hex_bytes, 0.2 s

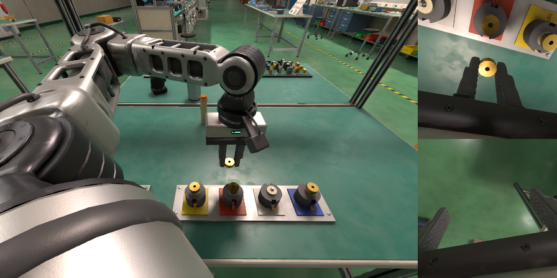R 435 121 -261, 0 100 1, -50 -1 87, 110. L 48 302 266, -1 100 1, -100 -1 -3, 23. Base. Head 49 41. Camera 403, 0 66 75, 100 0 0

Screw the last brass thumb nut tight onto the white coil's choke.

80080080080080080000096E5A37CE8017FF599E12800800800800800
